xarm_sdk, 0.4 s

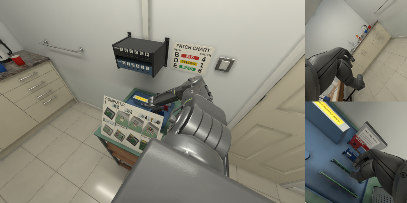R 351 -564 64, -1 17 -99, 8 -98 -17, 13, tips 13 27 105, 20 52 105, 5 52 105, -8 34 56, -18 33 50. L 530 300 378, 41 8 -91, -90 15 -40, 28, tips 13 -11 91, 13 -67 92, 5 -36 62, -8 -34 55, -18 -33 50. Base. Head -60 46. Camera 93 -71 772, 35 -61 -72, -87 -50 0
right.set_servo_cartesian([350.8, -564.3, 63.6, -170.4, -0.1, 4.5])
right.set_gripper_position(137)
right.move_thumb(12.9, 26.7, 104.5)
right.move_index(19.7, 52.1, 105.0)
right.move_middle(5.3, 52.4, 105.5)
right.move_ring(-8.4, 33.7, 55.6)
right.move_little(-18.1, 32.8, 50.2)
left.set_servo_cartesian([530.0, 299.8, 377.9, -156.2, 7.8, -96.0])
left.set_gripper_position(295)
left.move_thumb(13.3, -11.1, 91.0)
left.move_index(12.9, -67.2, 91.8)
left.move_middle(5.4, -36.2, 62.4)
left.move_ring(-8.3, -34.1, 55.2)
left.move_little(-18.0, -32.5, 50.3)
base.move(0.0, 0.0, 0.0)
head.move(-60.2, 45.8)

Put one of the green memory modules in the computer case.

right.set_servo_cartesian([348.9, -563.1, 52.6, -170.4, 0.0, 4.2])
right.set_gripper_position(140)
right.move_thumb(13.0, 26.4, 104.6)
right.move_index(19.7, 51.4, 104.7)
right.move_middle(5.2, 52.3, 105.5)
right.move_little(-17.8, 33.3, 49.5)
left.set_servo_cartesian([530.3, 299.6, 377.8, -156.2, 7.7, -96.0])
left.set_gripper_position(301)
left.move_thumb(12.5, -10.5, 91.1)
left.move_index(12.7, -67.3, 91.8)
left.move_middle(5.4, -36.2, 62.5)
left.move_little(-17.8, -32.5, 50.4)
base.move(0.1, 0.1, 0.0)
head.move(-60.1, 45.8)
